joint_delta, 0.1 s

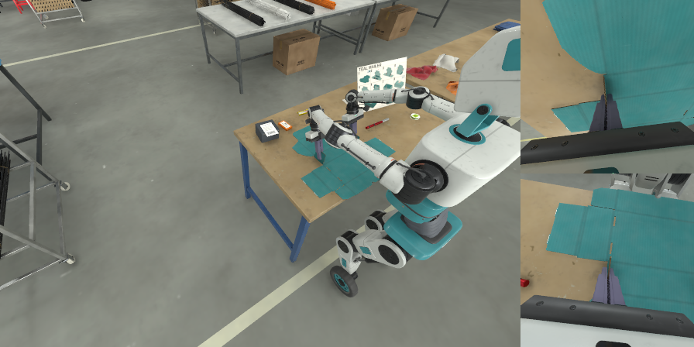R joints 86 10 -110 41 -64 95 29, 509 -150 819, -42 0 -91, -1 100 0, 2. L joints 89 5 -120 39 -54 92 28, 508 120 819, -42 0 -91, 0 -100 0, 2. Torso joints 337. Base. Camera -32 857 1721, 53 -33 -78, -53 -85 -1

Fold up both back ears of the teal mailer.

R507526505545498476509498 L511526504546498474510498 B500500500
